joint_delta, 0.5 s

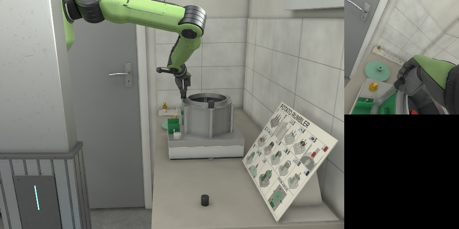R joints -38 79 108 -30 87, 428 -470 1014, 22 -9 -97, 94 -23 24, 15, tips 6 32 123, 24 58 124, 7 65 126, -10 41 59. Torso joints 866. Base. Camera -1037 -475 1360, 95 4 -30, 3 -100 -2

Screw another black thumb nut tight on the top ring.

R698251555133342485t522551465i495476488m498467479r500502497 B500500500
